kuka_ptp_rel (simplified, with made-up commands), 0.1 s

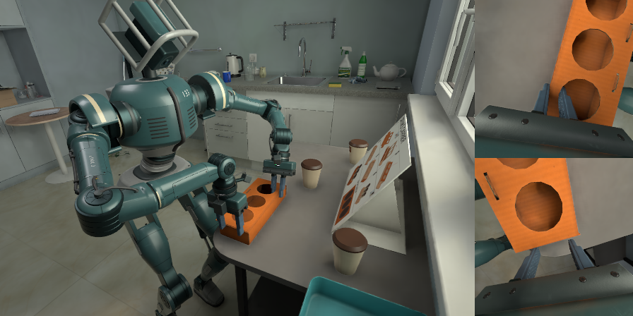R joints 72 23 -89 109 -111 88 -13, 384 -30 59, 7 2 -100, 99 16 7, 56. L joints 31 66 -49 123 -109 68 -29, 375 223 45, 15 -33 -93, -97 -25 -7, 18. Torso joints 352. Base. Camera 837 -448 589, -63 64 -44, 73 68 -5

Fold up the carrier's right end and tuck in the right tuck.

R: PTP_REL {A1 0.01, A2 -0.03, A3 0.03, A4 -0.03, A5 0.02, A6 0.05, A7 -0.01}
L: PTP_REL {A1 -0.04, A2 0.05, A3 0.01, A4 -0.04, A5 0.05, A6 -0.08, A7 -0.08}
L: GRIP(12.5)
